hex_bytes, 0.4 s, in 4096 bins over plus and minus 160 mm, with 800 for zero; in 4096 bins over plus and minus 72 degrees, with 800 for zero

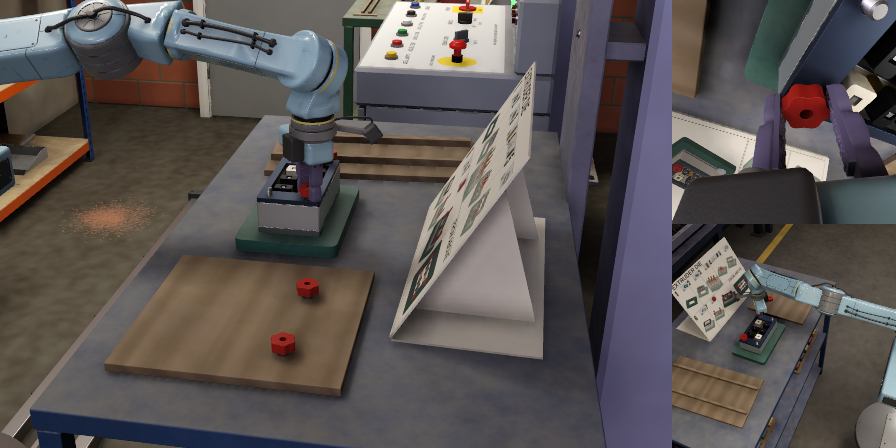R -32 519 1211, 0 100 0, -47 0 88, 29. Base. Camera 615, 0 43 90, 100 0 0

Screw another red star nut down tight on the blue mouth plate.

82880580E7F47FC93FFFF800800800
